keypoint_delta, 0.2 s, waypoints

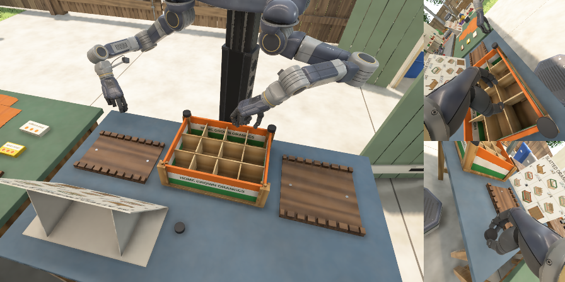R -402 674 842, 0 100 -1, 51 -1 -86, 25, tips 15 26 124, 25 66 125, 5 65 125, -10 42 56, -22 42 51. L 134 572 624, 0 100 0, 97 0 -25, 47, tips 15 -16 124, 24 -78 125, 6 -78 125, -10 -40 66, -21 -39 59. Base. Camera 749, 1 73 69, 100 -1 0

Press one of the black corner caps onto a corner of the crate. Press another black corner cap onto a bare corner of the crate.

R501450499507500488492500514t505537484i496480492m500482492r500500500l500500500 L500500500495500501504500499t500500500i500500500m500500500r500500500l500500500 B500500500
